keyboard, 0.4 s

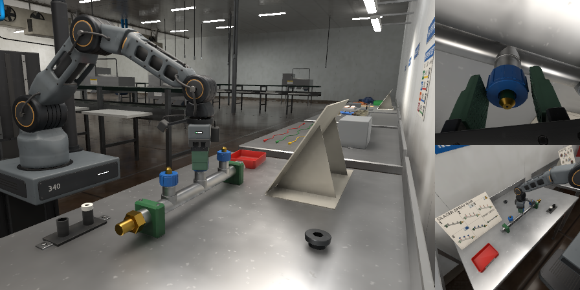R -41 206 770, 1 100 -1, 1 1 100, 49. Camera 1178, 0 20 98, 100 -2 0

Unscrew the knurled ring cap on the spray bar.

> e4 x49
